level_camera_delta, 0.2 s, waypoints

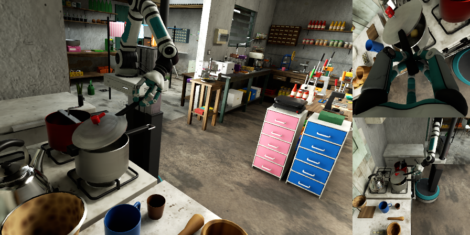R -129 284 853, -44 74 -50, 49 67 55, 17, tips 0 -19 144, 18 -4 144, 8 13 142, -8 12 142, -18 -4 143. Camera 552, 3 37 93, 100 -9 0

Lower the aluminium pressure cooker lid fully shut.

R508540508500500500486t500501500i493499497m500499499r500498499l506500497
